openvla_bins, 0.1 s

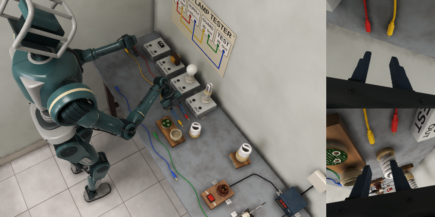R 90 33 1615, 48 79 39, 79 -58 21, 36. L -227 -402 1876, -20 -20 96, -90 43 -9, 36. Base. Camera 1459, 4 -54 -84

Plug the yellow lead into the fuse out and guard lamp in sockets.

127 132 135 120 120 128 82 127 132 135 124 121 137 83 128 128 128
